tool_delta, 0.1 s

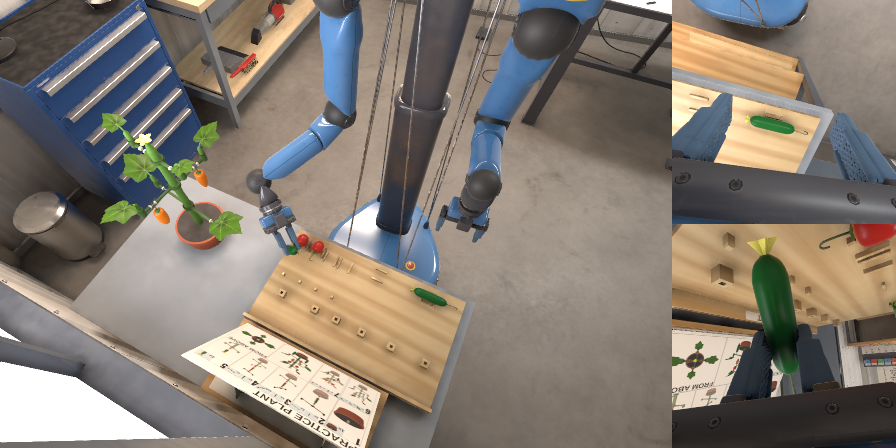R -154 1025 493, 40 60 -69, 84 7 55, 27. L 326 934 500, 0 100 0, 93 1 -36, 94. Base. Camera 1158, -2 87 49, 100 2 0

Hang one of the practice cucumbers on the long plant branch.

R524479474512488505473 B500500500
